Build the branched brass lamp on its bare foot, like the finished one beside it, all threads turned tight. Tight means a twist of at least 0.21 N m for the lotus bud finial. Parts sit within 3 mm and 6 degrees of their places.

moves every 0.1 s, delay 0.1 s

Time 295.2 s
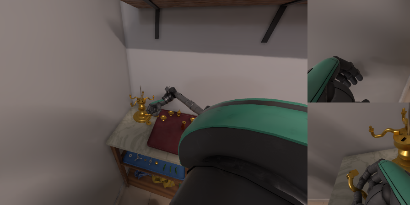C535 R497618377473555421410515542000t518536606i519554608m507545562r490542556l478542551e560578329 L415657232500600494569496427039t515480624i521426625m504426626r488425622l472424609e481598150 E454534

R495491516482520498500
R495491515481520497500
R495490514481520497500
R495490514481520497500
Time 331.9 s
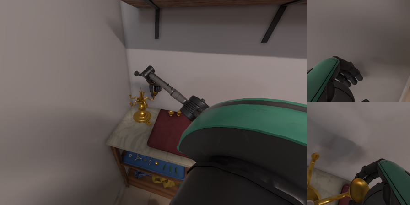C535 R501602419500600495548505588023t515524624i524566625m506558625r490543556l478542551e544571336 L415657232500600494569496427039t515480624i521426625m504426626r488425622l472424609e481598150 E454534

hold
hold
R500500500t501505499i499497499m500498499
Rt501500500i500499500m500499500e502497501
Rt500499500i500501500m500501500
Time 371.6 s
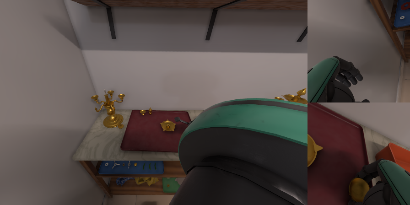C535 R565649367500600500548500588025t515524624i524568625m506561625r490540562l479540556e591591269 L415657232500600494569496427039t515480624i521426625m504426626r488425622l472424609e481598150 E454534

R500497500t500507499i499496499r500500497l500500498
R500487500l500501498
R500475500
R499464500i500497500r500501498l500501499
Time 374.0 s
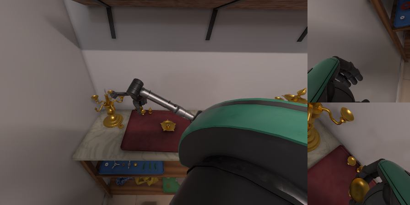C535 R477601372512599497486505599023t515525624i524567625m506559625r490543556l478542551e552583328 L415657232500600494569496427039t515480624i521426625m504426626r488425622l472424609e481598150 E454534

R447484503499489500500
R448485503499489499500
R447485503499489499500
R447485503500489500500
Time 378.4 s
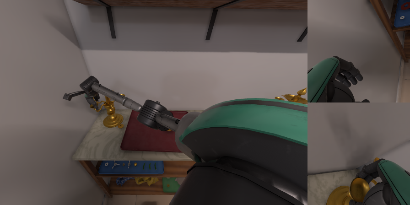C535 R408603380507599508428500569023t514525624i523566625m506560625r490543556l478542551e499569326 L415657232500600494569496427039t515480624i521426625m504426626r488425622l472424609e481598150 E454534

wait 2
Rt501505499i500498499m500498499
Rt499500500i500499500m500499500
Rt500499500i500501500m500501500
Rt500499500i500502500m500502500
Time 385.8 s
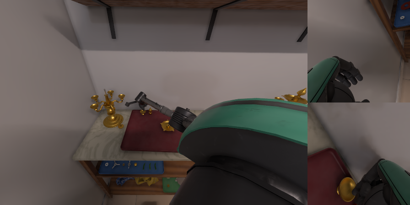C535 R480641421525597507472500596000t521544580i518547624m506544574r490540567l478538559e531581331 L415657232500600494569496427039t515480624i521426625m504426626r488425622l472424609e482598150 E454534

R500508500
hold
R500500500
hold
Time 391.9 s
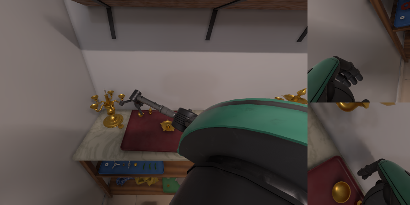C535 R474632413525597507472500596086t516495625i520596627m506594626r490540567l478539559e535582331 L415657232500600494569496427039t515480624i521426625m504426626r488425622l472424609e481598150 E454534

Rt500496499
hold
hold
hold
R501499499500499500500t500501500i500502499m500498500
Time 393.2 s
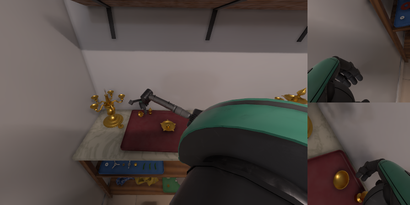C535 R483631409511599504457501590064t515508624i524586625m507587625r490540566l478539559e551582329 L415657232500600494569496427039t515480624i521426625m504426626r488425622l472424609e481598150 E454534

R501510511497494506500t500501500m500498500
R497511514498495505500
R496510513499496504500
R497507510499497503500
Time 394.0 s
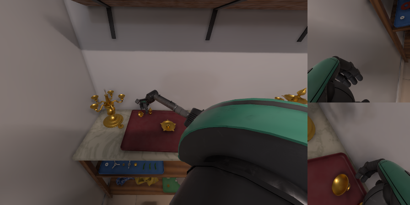C535 R482637415500600500448500585060t515510624i524585625m506585625r490540566l478539559e549581330 L415657232500600494569496427039t515480624i521426625m504426626r488425622l472424609e481598150 E454534

R505493499500504500500
R510485498500509500500
R514478496500514500500
R518473494500518500500
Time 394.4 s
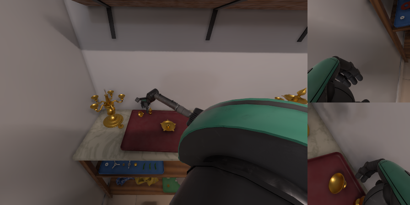C535 R484634415500600500454500589060t515510624i524585625m506585625r490540566l478539559e551581329 L415657232500600494569496427039t515480624i521426625m504426626r488425622l472424609e481598150 E454534

R522468493500522500500e520490500
R524464493499525500500
R524463493499525500500
R523467493500523500500
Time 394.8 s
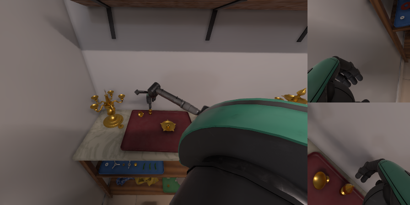C535 R494619412500600500488500599060t515510624i524585625m506585625r490540566l478539559e559578329 L415658232500600494569496427039t515480624i521426625m504426626r488425622l472424609e481599150 E454534

R520471495500520500500
R516476496499516500500
R512481497499512499500
R509487497499509499500
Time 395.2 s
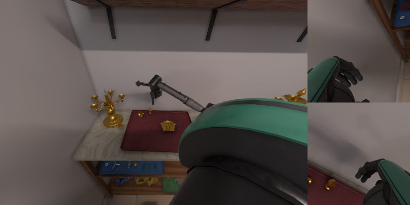C535 R502608410499600501515500599060t515510624i524585625m506585625r490540566l478539559e563575330 L415658232500600494569496427039t515480624i521426625m504426626r488425622l472424609e481599150 E454534

R504493498
R501497499500502500500
hold
R500500500
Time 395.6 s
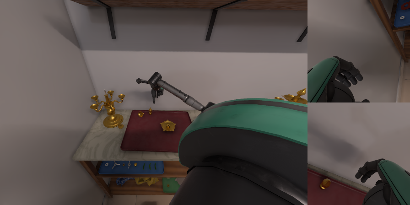C535 R504605409500600500521500598060t515510624i524585625m506585625r490540566l478539559e563574330 L415658232500600494569496427039t515480624i521426625m504426626r488425622l472424609e481599150 E454534

B500500501
B500500510
B500499527
B500499545
B499499557
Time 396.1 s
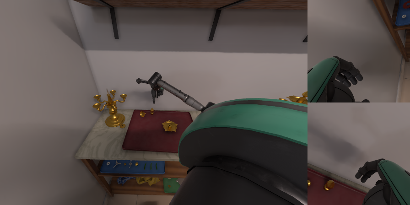C535 R504605409500600500521500598060t515510624i524585625m506585625r490540566l478539559e563574330 L415658232500600494569496427039t515480624i521426625m504426626r488425622l472424609e481599150 E454534

B499498561
B499498557
B500499546
B500499530
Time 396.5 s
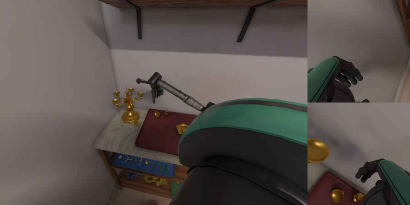C535 R504605409500600500521500598060t515510624i524585625m506585625r490540566l478539559e563574330 L415658232500600494569496427039t515480624i521426625m504426626r488425622l472424609e481599150 E454534

hold
hold
R501500500
hold
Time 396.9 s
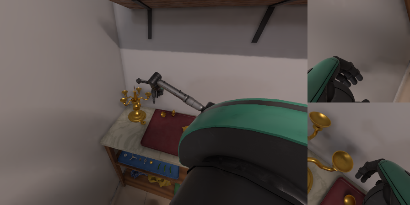C535 R504605409500600500521500598060t515510624i524585625m506585625r490540566l478539559e563574330 L415658232500600494569496427039t515480624i521426625m504426626r488425622l472424609e481598150 E454534

hold
hold
R507507501500505500500
R516514503500510500500
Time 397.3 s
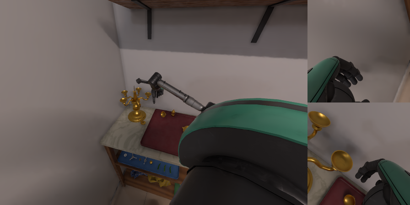C535 R504605409500600500522500598060t515510624i524585625m506585625r490540566l478539559e563574330 L415658232500600494569496427039t515480624i521426625m504426626r488425622l472424609e481598150 E454534

R524522504500515500500
R530526505500519500500
R534530506500522500500
R534531506500523500500
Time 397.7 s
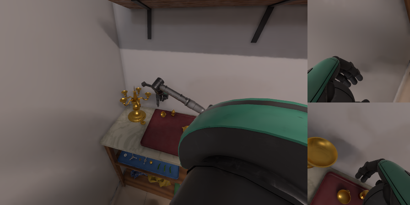C535 R515615411500600500545500589060t515510624i524585625m506585625r490540566l478539559e564576328 L415658232500600494569496427039t515480624i521426625m504426626r488425622l472424609e481599150 E454534

R531529505500521500500
R526524505500517499500
R520518504500513499500
R514512502500509500500
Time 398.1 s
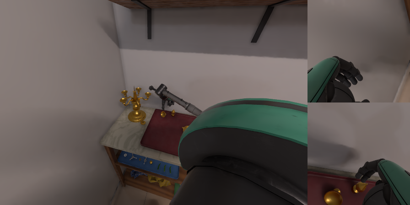C535 R527627414500600500568500573060t515510624i524585625m506585625r490540566l478539559e563579327 L415658232500600494569496427039t515480624i521426625m504426626r488425622l472424609e481598150 E454534

R508506501501505500500
hold
hold
hold
R495508508499501500500
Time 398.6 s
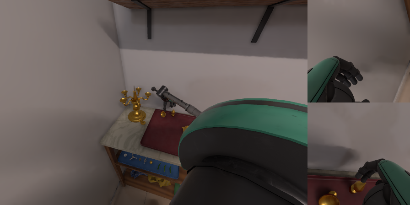C535 R530629414500600500573500569060t515510624i524585625m506585625r490540566l478539559e562580326 L415658232500600494569496427039t515480624i521426625m504426626r488425622l472424609e481598150 E454534

R492517514499503500500
R492520513500503500500
R495519508
R499516504
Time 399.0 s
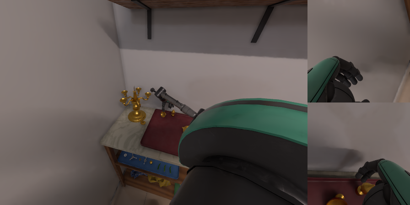C535 R528635418500600499575501566060t515510624i524585625m506585625r490540566l478539559e554581328 L415658232500600494569496427039t515480624i521426625m504426626r488425622l472424609e481598150 E454534

R502512503
R505507504
R506503505
R506500506
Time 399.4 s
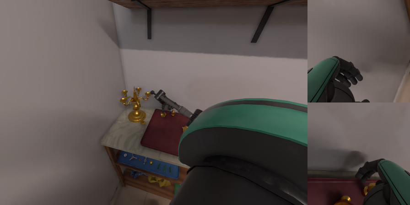C535 R528641420500600500575500566060t515510624i524585625m506585625r490540566l478539559e551582329 L415658232500600494569496427039t515480624i521426625m504426626r488425622l472424609e481599150 E454534

R507499506
R507499506
R507500505
R506501505
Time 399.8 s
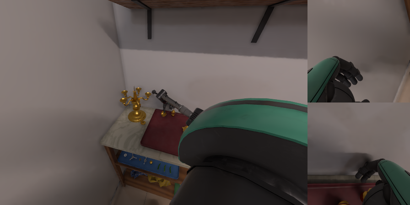C535 R531641423500600500575500566060t515509624i524585625m506585625r490540566l478539559e551581329 L415658232500600494569496427039t515480624i521426625m504426626r488425622l472424609e481598150 E454534

R506501505
R506501505i500501500
R507502506
R508503508i501504500
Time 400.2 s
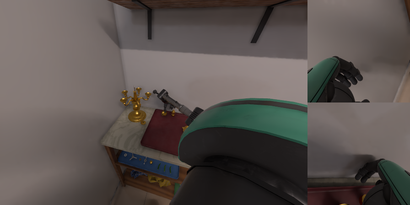C535 R533641424500600500575500566058t515509624i523581625m506583625r490540566l478539559e551581331 L415658233500600495569496427039t515480624i521426625m504426626r488425622l472424609e482599151 E454534

R509504509i501506500m500503500
R509504508i502508500
Ri502509499m501506500
Ri502510499m501507500
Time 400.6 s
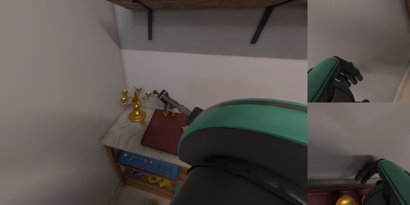C534 R534641426501600502575498566056t516509624i523579626m506580625r490540566l478539559e550581332 L415658233500600495569496427039t515480624i521426625m504426626r488425622l472424609e482599152 E454534

R509503508497500501500
Ri502512498m501508499
Ri503512498m501508499
R510501508i503514498m501509499
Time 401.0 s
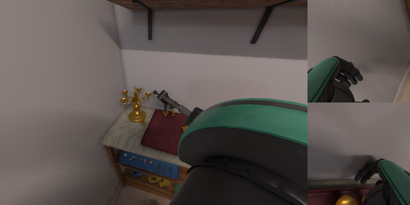C534 R534641426502600503575497566056t516509624i523579626m506581626r490540566l478539559e550581332 L415658233500600495569496427039t515480624i521426625m504426626r488425622l472424609e482599152 E454534

R511494509i503515498
R512486510i503515498m501508499
R512479511i502515498
R511475512i503516498m501508499
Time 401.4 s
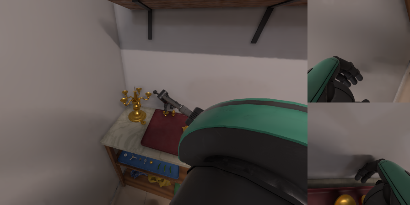C535 R534641425501600501575498566057t516509624i523580625m506583625r490540566l478539559e551581331 L415658233500600495569496427039t515480624i521426625m504426626r488425622l472424609e482599151 E454534

R510479512i503517498
Ri504517497m502509499
Ri505517497
Ri505518497
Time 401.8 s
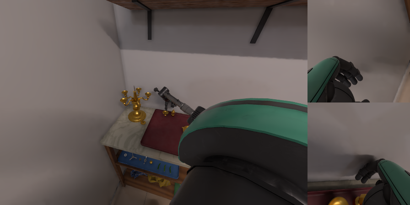C535 R535636425500600500576500565058t516509624i522581626m505584625r490540566l478539559e553580332 L415658233500600495569496427039t515480624i521426625m504426626r488425622l472424609e482599151 E454534

R507492511
R505491504i506518497m503508500
R502489495e516496498
R499485492i505514497m502504500
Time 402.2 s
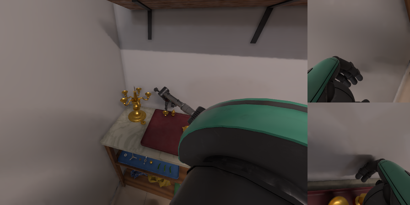C535 R535636424500600501576499565063t516509624i524586625m506588625r490540566l478539559e554580330 L415658233500600495569496427039t515480624i521426625m504426626r488425622l472424609e482599151 E454534

R496482492i503508498m499496500
R492481491i501506498m498493500
R490484489i499498500
R493491492i497490502
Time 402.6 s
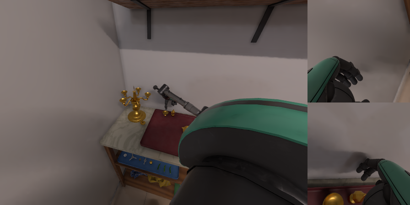C535 R533630420500600500575500566070t515509624i528599623m508589625r490540566l478539559e558579329 L415658232500600494569496427039t515480624i521426625m504426626r488425622l472424609e481599150 E454534

R498497497i497489502
Ri497489502m500499500
hold
R500499499500499500500
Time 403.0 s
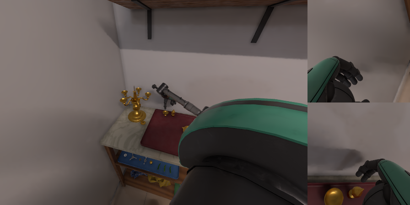C535 R531627418500600500575500566062t515509624i524588625m506585625r490540566l478539559e560579329 L415658232500600494569496427039t515480624i521426625m504426626r488425622l472424609e481599150 E454534

R501495495500495500500
R503491490500490500500
R505486484500483500500
R506482479499478500500
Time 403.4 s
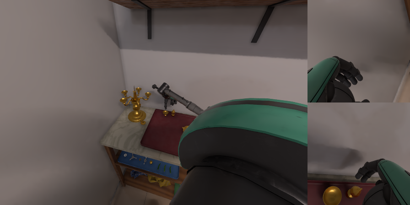C535 R532625416500600500570500571060t515509624i524584625m506584625r490540566l478539559e565578327 L415658232500600494569496427039t515480624i521426625m504426626r488425622l472424609e482599150 E454534

R505480476499475500500
R503480476499472501500e537490477
R503486482499471501500e527503474
R505495491500472500500
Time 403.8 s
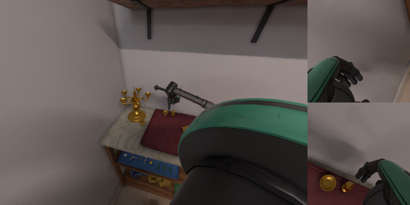C535 R534617406500600500540500592060t515509624i524584625m506584625r490540566l478539559e582571320 L415658232500600494569496427039t515480624i521426625m504426626r488425622l472424609e481599150 E454534

R502510505500474500500
R499525517500477500500
R497534526500480500500
R496535529500482500500
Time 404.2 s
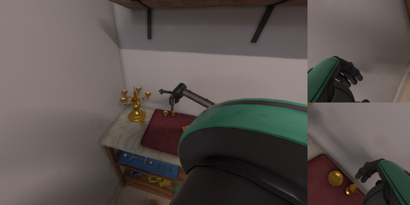C535 R535620407500600500503500600060t515509624i524584625m506584625r490540566l478539559e586572315 L415657232500600494569496427039t515480624i521426625m504426626r488425622l472424609e481599150 E454534

R497530526500486500500
R498522519501491500500
R499512510501495500500
hold
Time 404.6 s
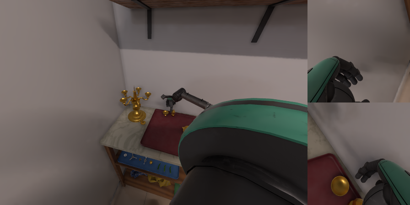C535 R533633417500600499481501598060t515509624i524584625m506584625r490540566l478539559e580573320 L415657232500600494569496427039t515480624i521426625m504426626r488425622l472424609e481598150 E454534

R500500500
hold
R499501500
R493507502
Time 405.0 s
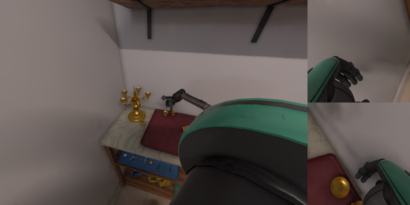C535 R533634418500600500480500598060t515509624i524584625m506584625r490540566l478539559e579573321 L415657232500600494569496427039t515480624i521426625m504426626r488425622l472424609e481598150 E454534

R486512503
R485515503
R489515503
R494514502
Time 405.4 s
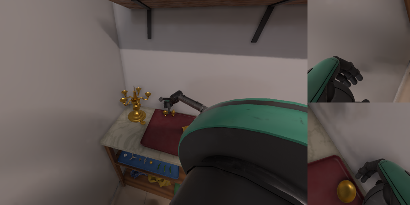C535 R529638419500600500480500598060t515509624i524584625m506584625r490540566l478539559e575577322 L415657232500600494569496427039t515480624i521426625m504426626r488425622l472424609e481598150 E454534

R497512500
R499510500
R500510500
R500506500
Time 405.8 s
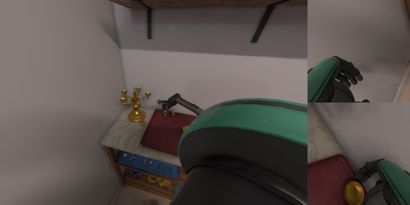C535 R527644420500600500480500598060t515509624i524584625m506584625r490540566l478539559e571580322 L415657232500600494569496427039t515480624i521426625m504426626r488425622l472424609e481598150 E454534

hold
hold
Rt500502500i500497500m500497500
Rt500505500i500495500m500495500
Ri500495500m500495500
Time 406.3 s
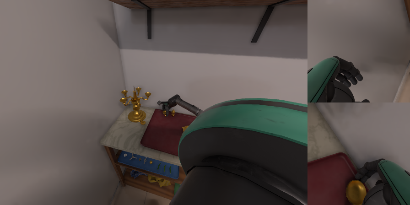C535 R527645420500600500480500598059t515510624i524583625m506584625r490540566l478539559e571580322 L415657232500600494569496427039t515480624i521426625m504426626r488425622l472424609e481598150 E454534

Rt500504500i500495500m500495500
Rt500504500i500495500m500495500
Rt500504500i500495500m500495500
Rt500504500i500495500m500495500
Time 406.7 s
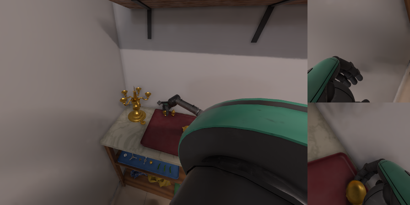C535 R527645420500600500480500598045t515516624i524576625m506576625r490540566l478539559e571580322 L415657232500600494569496427039t515480624i521426625m504426626r488425622l472424609e481598150 E454534

Rt500499500i500501500m500495500
Rt500503500i500499500m500499500
Rt500509499i500497499m500499499r500501498l501500499
Rt500514498i500494499m500497499r500500497l501500497
Rt500511498r500500497
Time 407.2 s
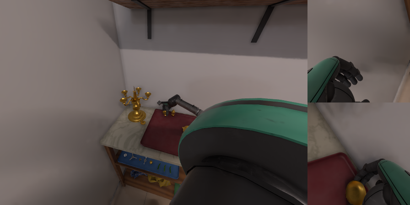C535 R527645420500600500480500598043t515517624i524575625m506574625r490540565l479539559e571580322 L415657232500600494569496427039t515480624i521426625m504426626r488425622l472424609e481598150 E454534

Rt501511498i499493499m500493498r500500497l501500497
Rr500500497
Rr500500497l500500498
Rm500494499r500501497l500500498
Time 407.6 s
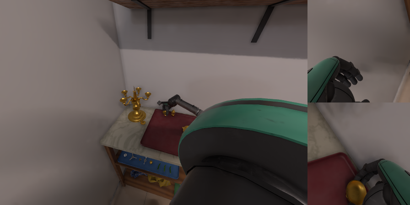C535 R527645420500600500480500598041t515518624i524574625m506573625r490540561l479539555e571580322 L415657232500600494569496427039t515480624i521426625m504426626r488425622l472424609e481598150 E454534

hold
R500498500r500501498l500501498
R500488500
R500477500
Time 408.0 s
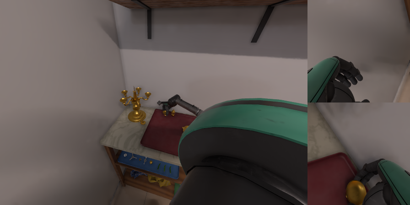C535 R527645420500600500480500598041t515518624i524574625m506573625r490541558l479540553e571580322 L415657232500600494569496427039t515480624i521426625m504426626r488425622l472424609e481598150 E454534

R500466499r500501498l500501499
R499461498t501508499i499493499m500496499
R493461495i499493499m500497499r500501499l500501499
R485465490500499499500m500497499r499502499
